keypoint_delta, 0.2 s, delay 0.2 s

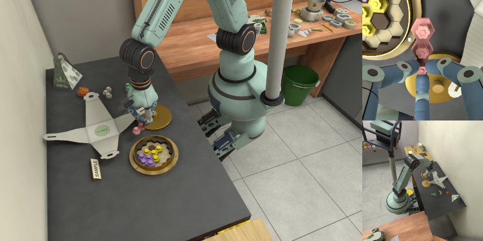R -119 627 621, -1 100 2, -41 -2 91, 10, tips 0 -14 146, 11 6 146, -11 6 146. Base. Camera 706, 0 71 70, 100 0 0

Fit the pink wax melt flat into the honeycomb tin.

R510525450495500507505501491t500508496i489493493m510493494 B500500500
